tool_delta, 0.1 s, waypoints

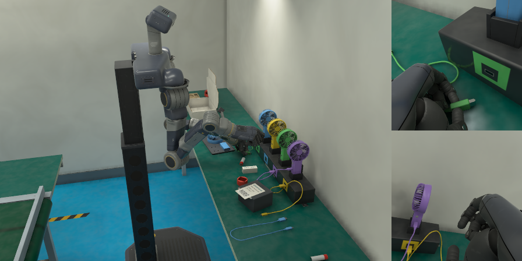R 227 746 1410, 40 88 24, 91 -37 -17, 16, tips 18 25 106, 17 68 107, 7 43 74, -10 40 66, -22 39 60. L 259 1052 1871, 39 91 -12, -29 0 -96, 0, tips 18 -35 106, 19 -55 108, 7 -43 72, -10 -40 64, -21 -39 57. Base. Camera 1051, -2 43 90, 100 4 0

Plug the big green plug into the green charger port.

R500500500501500500501t500499500i500500500m500500500r500500499l500500499 L500485499505500488501t501491496i502508495m500500497r500500497l501499497 B500500500
